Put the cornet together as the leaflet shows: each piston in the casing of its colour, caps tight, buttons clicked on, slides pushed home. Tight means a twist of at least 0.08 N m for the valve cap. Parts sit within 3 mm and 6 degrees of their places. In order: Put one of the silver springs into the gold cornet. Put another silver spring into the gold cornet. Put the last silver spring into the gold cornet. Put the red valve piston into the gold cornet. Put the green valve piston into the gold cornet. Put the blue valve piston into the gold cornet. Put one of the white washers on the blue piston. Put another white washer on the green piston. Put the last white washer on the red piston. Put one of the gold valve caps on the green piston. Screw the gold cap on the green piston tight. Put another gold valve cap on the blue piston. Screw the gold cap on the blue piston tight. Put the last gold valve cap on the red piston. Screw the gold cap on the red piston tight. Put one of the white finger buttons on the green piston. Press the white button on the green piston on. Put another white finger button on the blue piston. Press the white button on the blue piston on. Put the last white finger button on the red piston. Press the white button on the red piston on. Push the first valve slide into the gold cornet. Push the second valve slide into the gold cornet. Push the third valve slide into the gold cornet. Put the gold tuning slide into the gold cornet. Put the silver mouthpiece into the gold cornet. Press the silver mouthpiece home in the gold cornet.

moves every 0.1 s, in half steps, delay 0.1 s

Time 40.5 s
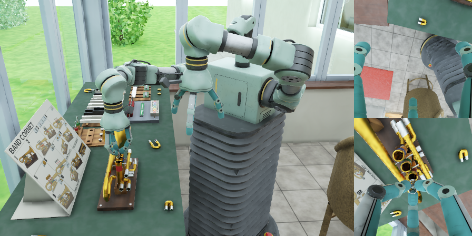C524 R449631474500600500555500417009t500487646i510506646m489506646e458584543 L513589451500600500427500568142t500582647i571459647m429459647e581549458

hold
hold
hold
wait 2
R500498506
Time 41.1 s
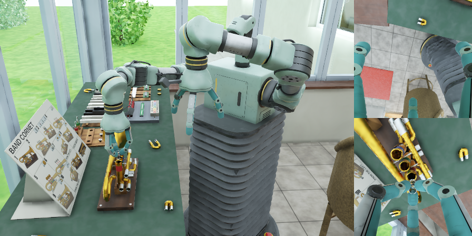C524 R449632474500600500555500417009t500487646i510506646m489506646e458584543 L513589452500600500427500568142t500582647i571459647m429459647e581549458

R501498508
hold
hold
hold
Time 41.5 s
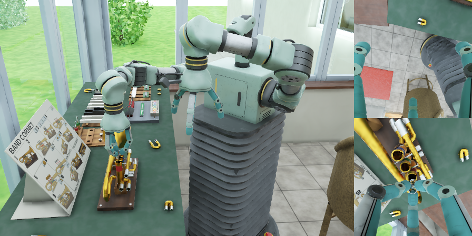C524 R449632474500600500555500417009t500487646i510506646m489506646e457585544 L513589452500600500427500568142t500582647i571459647m429459647e581549458

hold
R502512504
R500524506
R500536506
R500538506t500506497i492496496m507496496
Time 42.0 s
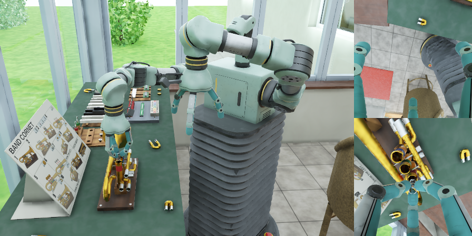C524 R449635474500600500555500417009t500487646i510506646m489506646e457586544 L513589452500600500427500568142t500582647i571459647m429459647e581549458

R502528504t500502499i497499499m502498499
Rt500499500i501500500m499500500
Rt500498500i502501500m498501500
Rt500497500i503501500m497502500
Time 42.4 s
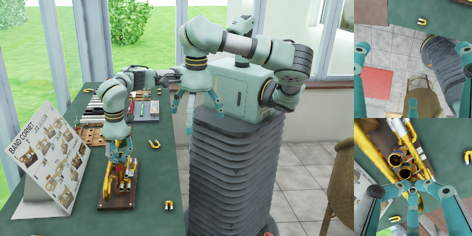C524 R449639475500600500555500417011t500486646i511506647m488507646e456589545 L513589452500600500427500568142t500582647i571459647m429459647e581549458

Rt500496500i504502500m497502500
Rt500496500i505503500m496502500
Rm497502500
Rt500498500
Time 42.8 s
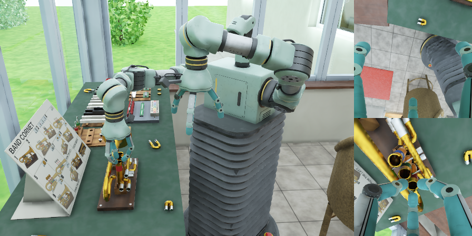C524 R449639475500600500555500417020t500482646i516509647m484509646e455589545 L513589452500600500427500568142t500582647i571459647m429459647e581549458

hold
hold
hold
R496484510i499500500
R487472523499502502500
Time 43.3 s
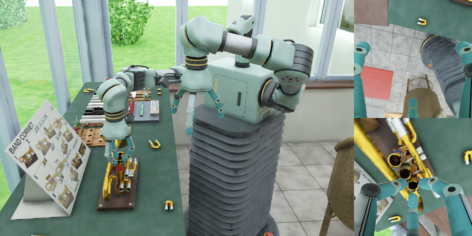C524 R449639475500600500555500417023t500480646i517510647m483510646e456589545 L513589452500600500427500568142t500582647i571459647m429459647e581549458

R465470552499510502500
R443480586500516500500
R424492614500522500500
R412496630500524500500
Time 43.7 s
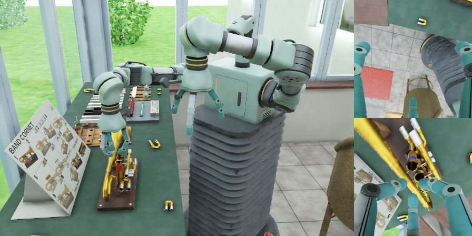C524 R443635483500600500550500414023t500480646i516510647m483510646e451587551 L513589452500600500427500568142t500582647i571459647m429459647e581549458

R405498638500526500500
R405496641500526500500
R407496639501528498500
R407496639501528498500
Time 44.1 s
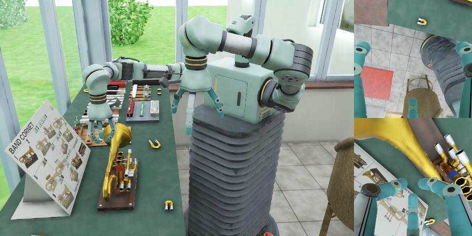C524 R427635506499600499537500407023t500480646i516510647m483510646e440588572 L512589452500600500427500568142t500582647i571459647m429459647e581549458

R407498639501526498500
R407498639500526500500
R407502639502526501500
R408506638502528501500
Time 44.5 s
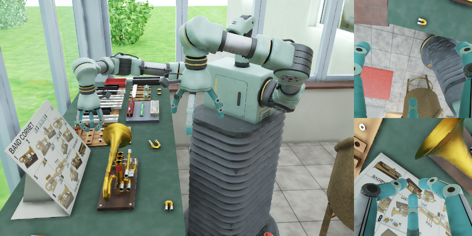C524 R411635529500600499522499403023t500480646i516510647m483510646e436589592 L512589452500600500427500568142t500582647i571459647m429459647e581549458

R407514636502528501500
R408522635500528500500
R408530635500528500500
R411540632500526500500
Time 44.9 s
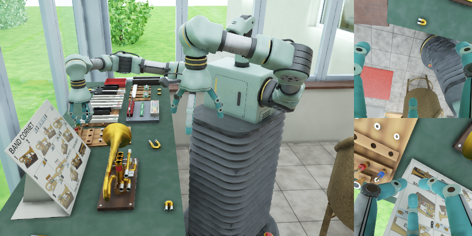C524 R395638551500600499507499400023t500480646i516510647m483510646e435590608 L512589452500600500427500568142t500582647i571459647m429459647e580550458

R416546626502526501500
R424550614502524501500
R438544595502520501500
R453534571500514503500
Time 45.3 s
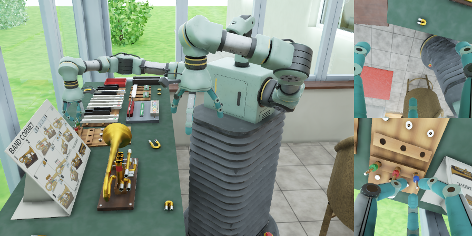C524 R383645570500600500493500400023t500480646i516510647m483510646e436594616 L512589452500600500427500568142t500582647i571459647m429459647e580550458

R476518543500508503500
R490506520
hold
hold
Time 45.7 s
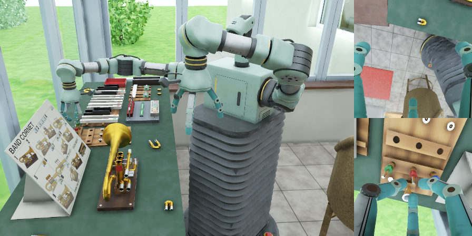C524 R376650579500600500487499401023t500480646i516510647m483510646e436597618 L512589452500600500427500568142t500582647i571459647m429459647e581550458

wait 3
R504496498
R505496497
hold
R505496497
hold
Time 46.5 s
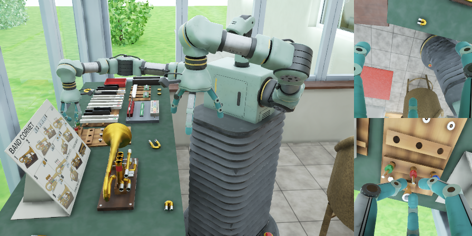C524 R376650579499600500487500401023t500480646i516510647m483510646e436597618 L512589452500600500427500568142t500582647i571459647m429459647e581550458

hold
hold
R504516501
R504538501501500498500
R506556502
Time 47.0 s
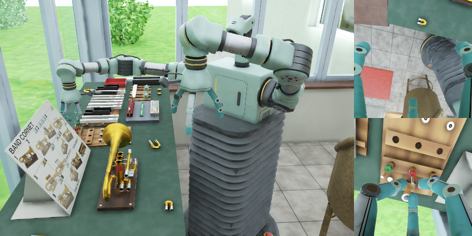C524 R376651579499600500487500401023t500480646i516510647m483510646e436597618 L512589452500600500427500568142t500582647i571459647m429459647e581550458

R506560502
R504552501
R504540501
R504522501
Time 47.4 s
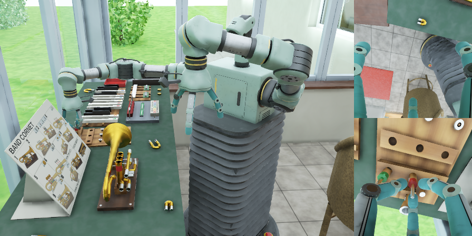C524 R377661579500600500487501401023t500480646i516510647m483510646e436602618 L512589452500600500427500568142t500582647i571459647m429459647e581550458

hold
hold
R503498500t500503500i496498500m503498500
Rt500504500i496497500m504498500
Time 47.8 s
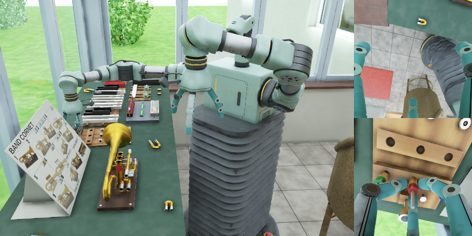C524 R377664579500600500487500401023t500480646i516510647m483510646e436603618 L512589452500600500427500568142t500582647i571459647m429459647e581550458

Rt500504500i495497500
Rt500504500i495497500m504498500
Rt500504500i495497499m504498500
Rt500502499i496498498m503498498
Rt500508495i488493492m511493493
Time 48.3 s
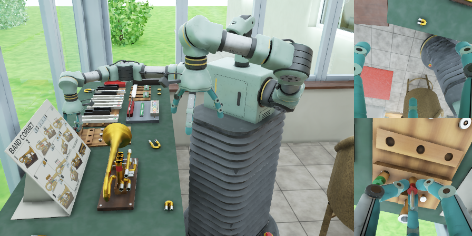C524 R377664579500600500487500401014t500485647i512507648m487508647e436603618 L512589452500600500427500568142t500582647i571459647m429459647e581550458

Rt500514492i481489487m519489488
Rt500516491i479488485m521489486
Ri480488486m520489487
Rt500510495i486492492m514493492
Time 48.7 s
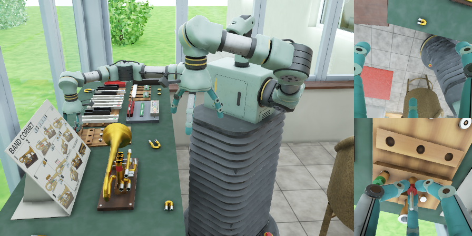C524 R377664579500600500487500401011t500486646i510506646m488507646e436603618 L512589452500600500427500568142t500582647i571459647m429459647e581550458

hold
hold
R506476500i486492491
R508454494500502500500
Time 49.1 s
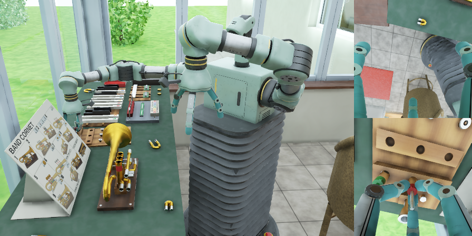C524 R377664579500600500487500401011t500486646i511506646m488507646e436603618 L512589452500600500427500568142t500582647i571459647m429459647e581550458

R521430476500504500500
R537416452500508500500
R556408424500512500500
R569406404500516500500
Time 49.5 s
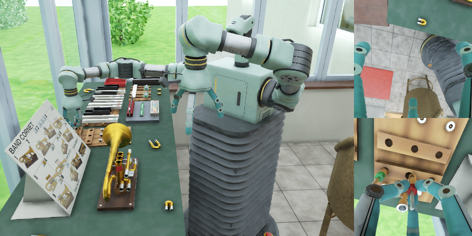C524 R379655576500600500485500401011t500486646i511506646m488507646e436599618 L512589452500600500427500568142t500582647i571459647m429459647e581550458

R579412389500518500500t500511495i485491491m515492492
R586420381500518500500t500513494i483490489m517490490
R590432377500518500500t500515492i481489487m519489488
R593444374500520500500t500510495i486492492m514492492
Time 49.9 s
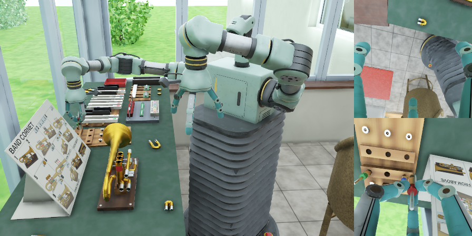C524 R390641559500600500476500403011t500486646i511506646m488507646e435593612 L512589452500600500427500568142t500582647i571459647m429459647e581550458

R592454371500520500500
R594462369500520500500
R595468368498520499500
R596474366498520499500
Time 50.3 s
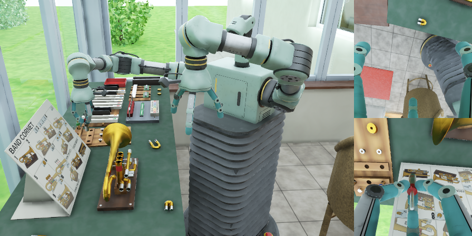C524 R405633537500600501465500406011t500486646i511506646m488507646e435589599 L512589452500600500427500568142t500582647i571459647m429459647e580550458

R597478369498518499500
R597478369500518500500
R597478369500518500500
R596478366500518500500
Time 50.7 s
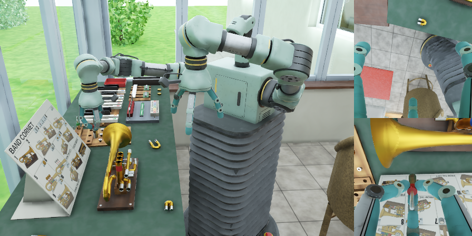C524 R420630515500600500455500411011t500486646i511506646m488507646e438588581 L512589452500600500427500568142t500582647i571459647m429459647e580549458

R596478366500518500500
R595478368500520500500
R591478375500518500500
R585482386497516500500
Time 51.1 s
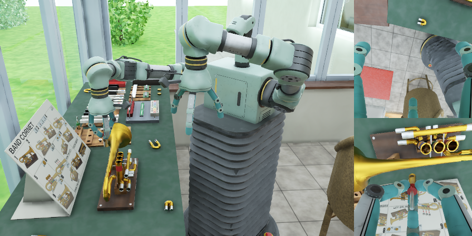C524 R436626492501600501445501416011t500486646i511506646m488507646e447585560 L512589452500600500427500568142t500582647i571459647m429459647e581549458

R567494412497512500500
R546506439497508500500
R524508470500506500500
R509506489
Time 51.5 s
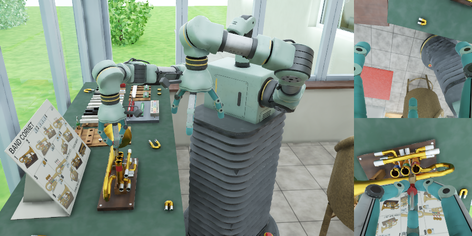C524 R448625476501600500439501421011t500486646i511506646m488507646e458583543 L513589451500600500427500568142t500582647i571459647m429459647e581549458

hold
hold
hold
hold
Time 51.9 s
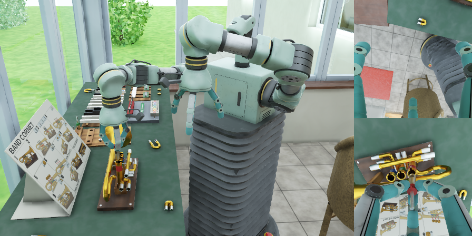C524 R449626474501600501438501422011t500486646i511506646m488507646e460584541 L513589452500600500427500568142t500582647i571459647m429459647e581549458

hold
R500498506
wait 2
R502498507
hold
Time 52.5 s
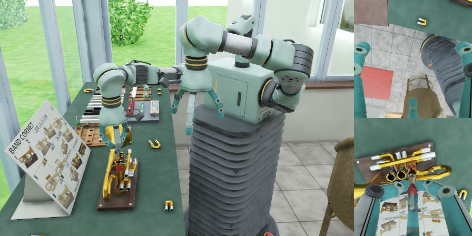C524 R448626474501600501438501422011t500486646i511506646m488507646e459584542 L513589452500600500427500568142t500582647i571459647m429459647e581549458

R502498504
hold
hold
R503508503499496502500
R505520504499494502500
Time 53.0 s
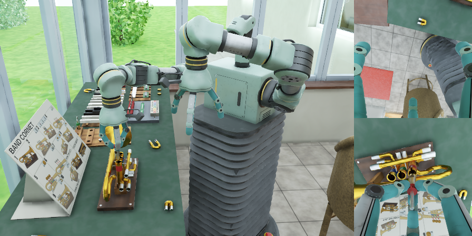C524 R448626474501600501438501422011t500486646i511506646m488507646e459584542 L513589452500600500427500568142t500582647i571459647m429459647e581549458

R505538504500494500500
R505550504
R503552503
R503548503
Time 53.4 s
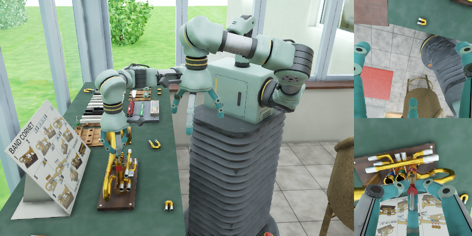C524 R449633474501600501440501420011t500486646i511506646m488507646e458588543 L513589452500600500427500568142t500582647i571459647m429459647e581549458

R503534503t500512494i484491490m516491490
Rt500514493i482490489m518489489
Rt500515492i480489487m520488487
hold
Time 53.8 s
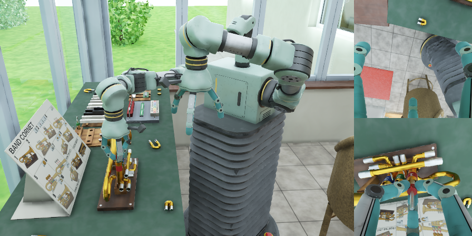C524 R449638474501600501440501420011t500486646i511506646m488507646e457592543 L513589452500600500427500568142t500582647i571459647m429459647e581549458

hold
R500502503
R500506503
R500508503
R502510504t500512494i485491491m515491491
Rt500504498i495497497m505497497
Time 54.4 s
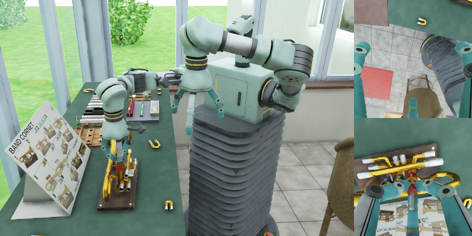C524 R449639474501600501440501420011t500486646i510506646m488507646e456593543 L513589452500600500427500568142t500582647i571459647m429459647e581549458

Rt500499500i501500500m499500500
Rt500498500i502501500m498501500
Rt500497500i502501500m498501500
hold
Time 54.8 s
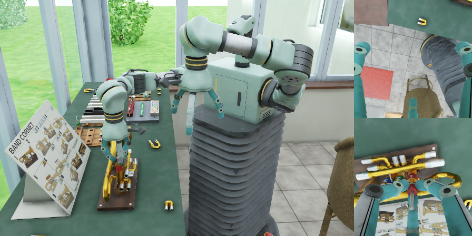C524 R449640474501600501440501420014t500484646i512507646m486507646e456593543 L513589452500600500427500568142t500582647i571459647m429459647e581549458

Ri501501500
Rt500501500
R500492503t500500501i503502500m499501500
R500474503t500499500i503502500
R500450506t500498500m498501500
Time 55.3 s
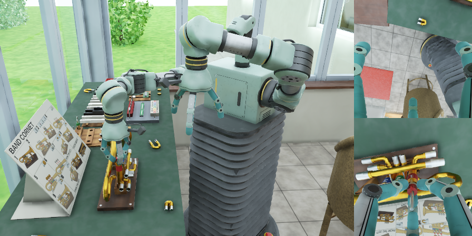C524 R449640474501600501440501420019t500482646i514508646m485508646e456593543 L513589452500600500427500568142t500582647i571459647m429459647e581549458

R502430504t500499500
R503426505t500503500i497498500m503499500
R502438504i496498500
R502458504t500504500i496498500
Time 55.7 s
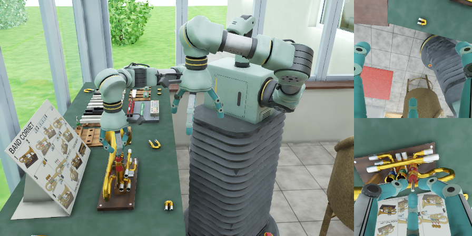C524 R449629475501600501440501420019t500483646i515509646m485509646e458587543 L513589452500600500427500568142t500582647i571459647m429459647e581549458

R502476504t500504500i496498500m503498500
Ri496498500m503498500
Rt500504500i496497500
Rt500504500i496497500m503498500
